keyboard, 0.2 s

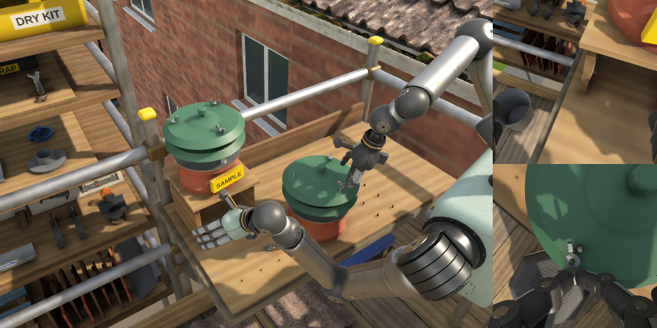R 279 777 857, -24 97 9, 23 -3 97, 0, tips 0 -9 144, 23 78 145, 0 7 146, -23 78 145. L -103 812 735, -57 64 52, 67 0 74, 126, tips 0 76 145, 23 -74 146, 0 -74 147, -23 -74 146. Base. Camera 1052, -2 63 77, 100 4 0

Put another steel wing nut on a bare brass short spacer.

R> a3 f6 w7
